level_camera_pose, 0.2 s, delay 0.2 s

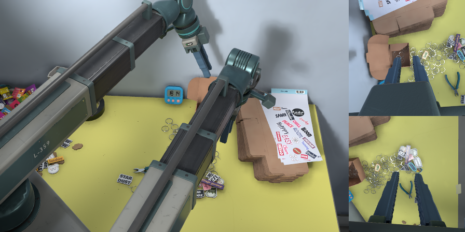R 146 1003 869, -6 100 2, -37 0 -93, 27. L 105 985 1092, 38 92 -7, -16 -1 -99, 20. Camera 1996, 1 73 68, 100 -1 0
R536751467494600502463500407027 L526746523538592493484499401020

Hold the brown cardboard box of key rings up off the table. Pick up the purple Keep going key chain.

R536763467494600502463500407027 L526758523538592493484499401020
